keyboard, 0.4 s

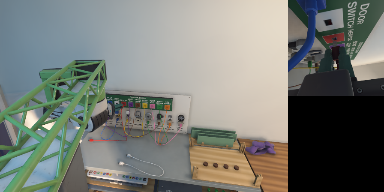R -188 676 1278, 81 0 59, 0 -100 0, 15. Base. Camera 930, 0 42 91, 100 0 0

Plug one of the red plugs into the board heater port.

> d1 r1 w10 x14
